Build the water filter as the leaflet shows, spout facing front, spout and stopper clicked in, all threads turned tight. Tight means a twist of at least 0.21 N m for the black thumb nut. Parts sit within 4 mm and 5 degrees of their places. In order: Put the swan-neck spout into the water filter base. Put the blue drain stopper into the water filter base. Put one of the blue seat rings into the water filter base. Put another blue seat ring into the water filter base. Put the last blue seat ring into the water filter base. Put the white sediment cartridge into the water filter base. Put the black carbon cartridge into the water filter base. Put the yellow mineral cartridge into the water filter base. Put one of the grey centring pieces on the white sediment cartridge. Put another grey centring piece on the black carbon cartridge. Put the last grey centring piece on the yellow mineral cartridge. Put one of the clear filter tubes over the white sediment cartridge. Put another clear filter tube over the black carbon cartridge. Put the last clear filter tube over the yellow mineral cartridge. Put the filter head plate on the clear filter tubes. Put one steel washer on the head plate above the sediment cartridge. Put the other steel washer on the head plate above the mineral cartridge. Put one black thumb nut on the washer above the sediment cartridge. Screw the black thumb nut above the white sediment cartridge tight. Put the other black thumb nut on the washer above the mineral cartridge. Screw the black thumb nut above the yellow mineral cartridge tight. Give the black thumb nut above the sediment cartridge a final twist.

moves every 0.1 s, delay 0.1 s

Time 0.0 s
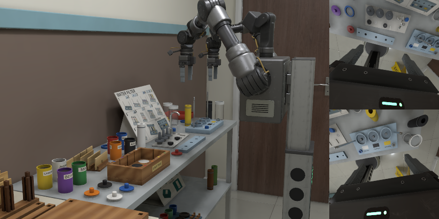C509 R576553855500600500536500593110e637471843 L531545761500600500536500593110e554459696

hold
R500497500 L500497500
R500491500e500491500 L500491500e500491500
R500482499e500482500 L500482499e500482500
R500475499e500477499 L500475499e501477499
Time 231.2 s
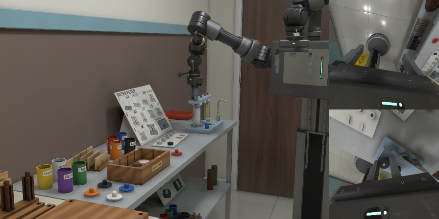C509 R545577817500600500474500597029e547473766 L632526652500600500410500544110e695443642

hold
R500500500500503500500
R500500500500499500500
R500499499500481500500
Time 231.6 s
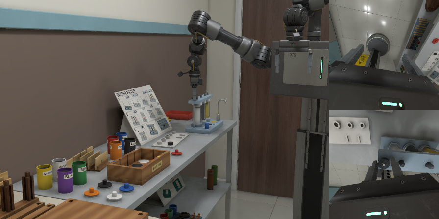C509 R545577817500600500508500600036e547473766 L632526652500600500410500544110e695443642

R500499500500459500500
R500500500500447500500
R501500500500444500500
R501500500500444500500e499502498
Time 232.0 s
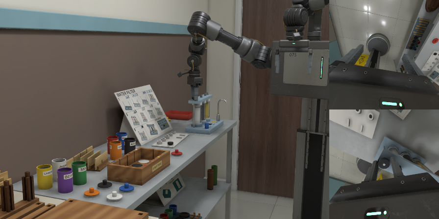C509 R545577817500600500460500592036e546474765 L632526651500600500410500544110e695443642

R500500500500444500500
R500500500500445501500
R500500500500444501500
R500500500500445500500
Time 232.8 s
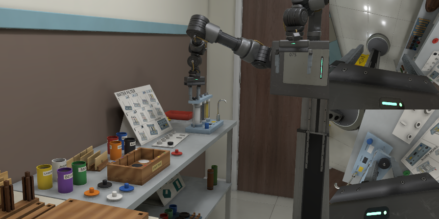C509 R545577817500600500412500453036e545477763 L631526652500600500410500544110e695443642

R500500500500444500500
R500500501500444500500
R500500500500444500500
R500500500500445500500
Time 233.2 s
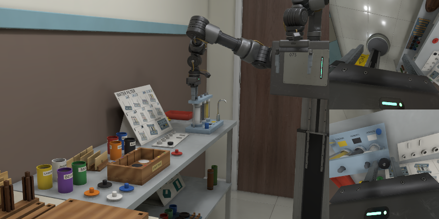C509 R545577817500600500475500403036e545479763 L632526652500600500410500544110e695443642

R500500500500445500500
R501500500500444500500e500500501
R501500500500444500500
R500500500499444500500
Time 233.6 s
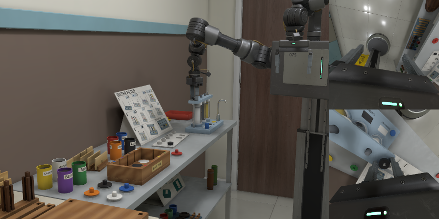C509 R545577817500600501554500416036e544480762 L631526651500600500410500544110e695443642

R500500500500444500500
R500500500500444500500
R500499500500444500500
R500499500500445500500
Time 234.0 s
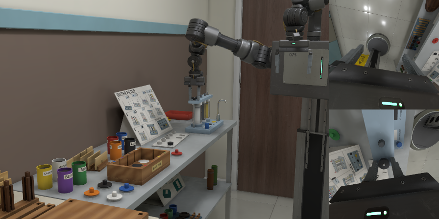C509 R545577817500600500599500483036e544482761 L632526652500600500410500544110e695443642

R501500500500445500500
R501500500500444500500
R500500500500446500500
R500500500500463500500
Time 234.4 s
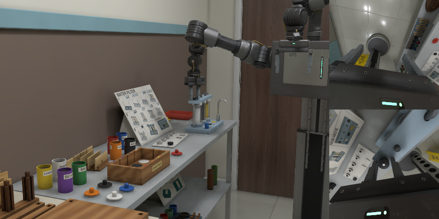C509 R545577817500600500579500561036e543484761 L632526652500600500410500544110e695443642

R500500500500485499500
hold
R501500500500500500500
hold
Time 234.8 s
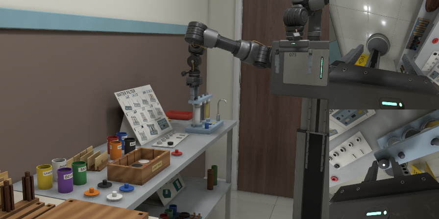C509 R545577817500600500555500584036e543485761 L632526652500600500410500544110e695443642

hold
R500500499500500500464
hold
hold
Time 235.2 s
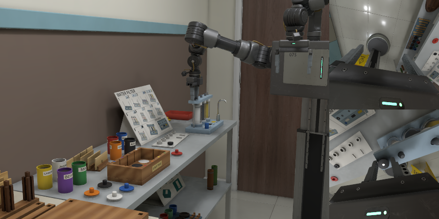C509 R545577817500600500555500584036e543485761 L632526652500600500410500544110e695443642

hold
R500499501500502500500
R500499501500519500500e501495502
R500499501500540500500
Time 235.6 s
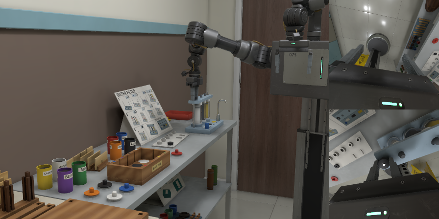C509 R545577817500600500556500583028e543485761 L632526652500600500410500544110e695443642

R500499501500552500500
R500499501500556500500
R500499501500556500500
R501499501500556500500
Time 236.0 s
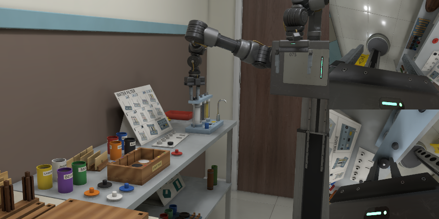C509 R545577817500600500596500529028e543483761 L632527651500600500410500544110e695443642

R501499501500556500500e502494502
R501499501500556500500
R501499501500556500500
R501499501500556500500
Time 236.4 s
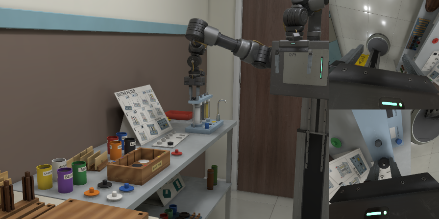C509 R545577817500600500586500449028e544481762 L631527651500600500410500544110e695443642

R502499501500556500500
R502499501500556500500e502494502
R502500500500556500500
R502500500500556500500
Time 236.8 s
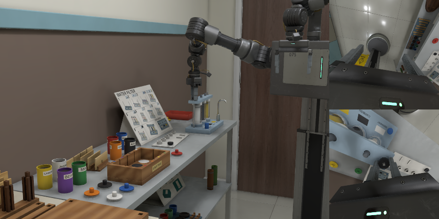C509 R545577817500600500521500402028e544480763 L631527651500600500410501544110e695443642

R502500500500555499500
R502500500500556499500
R502500500500556500500e502494503
R502500500500556500500
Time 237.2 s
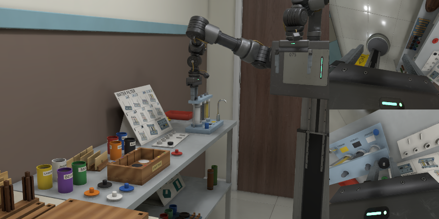C509 R545578817500600500443500418028e545479763 L631526652500600500410500544110e695443642

R502500500500556500500
R502500499500556500500
R501500499500556500500
R501500499499556500500
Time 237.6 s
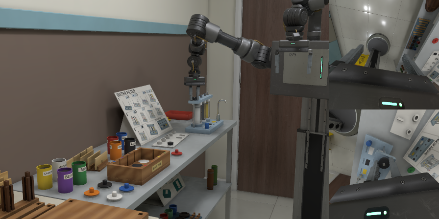C509 R545578817500600501401500487028e545477764 L631527652500600500410500544110e695443642

R501500499499556500500
R501500499500555500500e503493504
R501500499500556500500
R500500499500555500500
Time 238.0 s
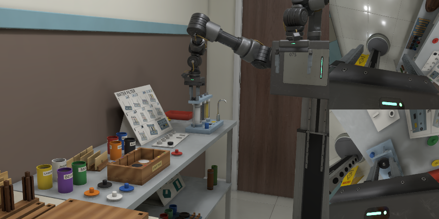C509 R545578817500600500423500564028e546475765 L632526652500600500410500544110e695443642

R500500500500555500500
R500500500500554500500
R500500500500538500500
R500500500500515500500
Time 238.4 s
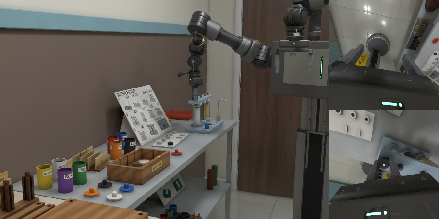C509 R545578817500600500494500600028e547473766 L632526651500600500410500544110e695443642

hold
hold
R500500500500500500510
R500500500500500500508
hold
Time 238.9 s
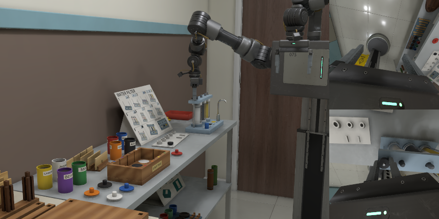C509 R545578817500600500507500600028e547473766 L632526651500600500410500544110e695443642

hold
hold
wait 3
R500492500
R500484499500499500500
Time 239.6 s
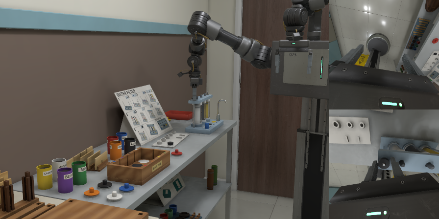C509 R545578817500600500507500600036e547473766 L632526652500600500410500544110e695443642

R497477492499495500500
R493474483500490500504
R487484468500481500500
R481500456500473500500
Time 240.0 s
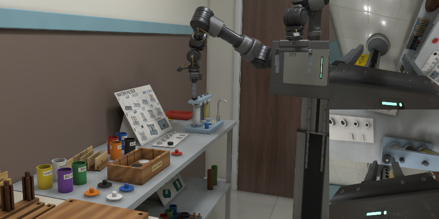C509 R544569814500600500500500600037e551467761 L632526652500600500410501544110e695443642

R478512451500470500500
R477518451500469500500
R478522453500469500500e506518466
R480524454500469500500
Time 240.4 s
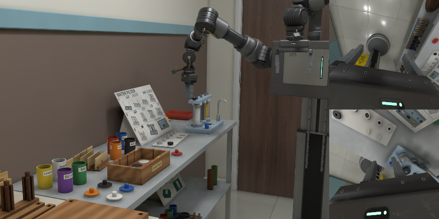C509 R535572794500600500459500591040e554471744 L631527651500600500410500544110e695443642

R480524454499470500500
R480526455499470500500
R480528455499469501500
R480529456500469501500
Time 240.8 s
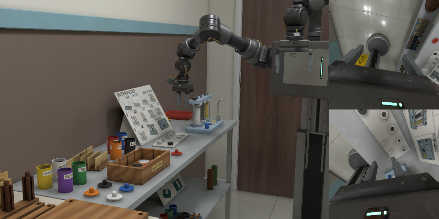C509 R526583774501600500423501563040e556481731 L632526652500600500410500544110e695443643

R481530457500469501500
R482531459499470500500
R482533459499470500500
R482534462500470501500
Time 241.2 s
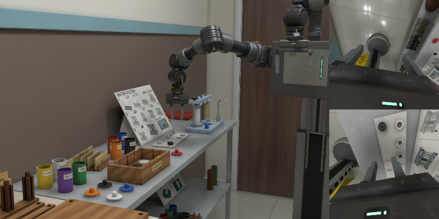C509 R518596756501600500403501522040e558494722 L632526651500600500410500544110e695443643

R484533466500472501500
R488530473499477501500
R492524483499486501500
R495517492500493501500
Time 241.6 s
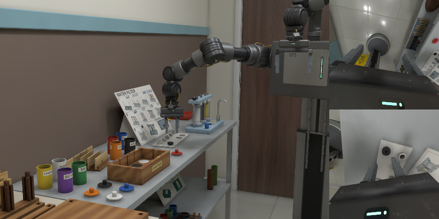C509 R512610741501600500402501482040e558507718 L631527651500600500410500544110e695443643

R497509497
hold
hold
hold
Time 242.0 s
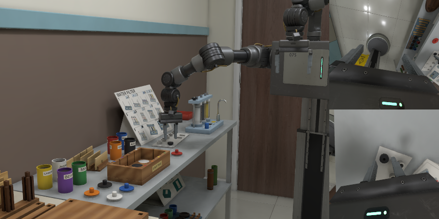C509 R510615738500600500403500476040e558512718 L632526652500600500410500544110e695443643

hold
R500506501
R500512501
R500516500
R500516500
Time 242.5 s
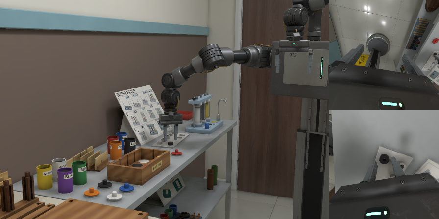C509 R510618739500600500403500476040e558514719 L632526652500600500410500544110e695443643

R501512500
R500505500
hold
hold
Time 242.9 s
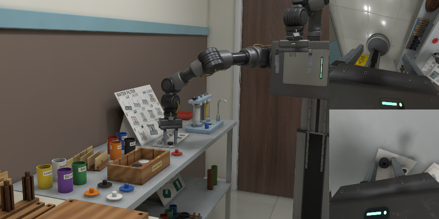C509 R510623739500600500403500476040e557517719 L631526652500600500410500544110e695443642

R500500500500500500460
hold
hold
hold
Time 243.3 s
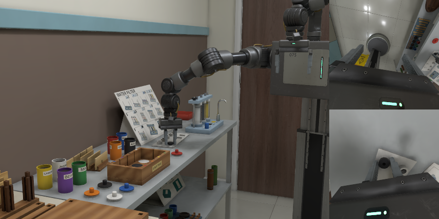C509 R510623739500600500403500476029e557517719 L632526652500600500410500544110e695443642

hold
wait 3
R501492500
R501484501500499500500
R503473505500495500500
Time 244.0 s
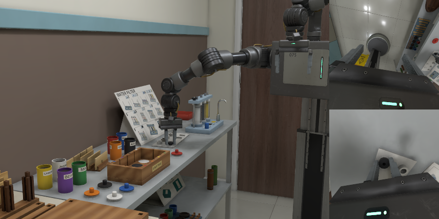C509 R510622739500600500403500476028e557517719 L631527652500600500410500544110e695443643

R505465511500490500500
R509459521500482499500
R513458529500474499500
R516460535500469499500
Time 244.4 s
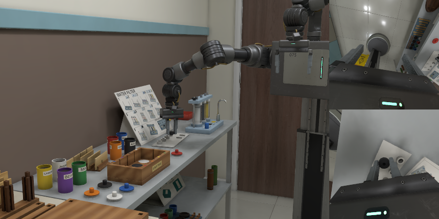C509 R512608743500600500408500461028e559507718 L632527651500600500410500544110e695443643

R517464539500468499500
R518467542500468499500e495475512
R519469543500468500500e493469518
R520471545500468500500e492473520
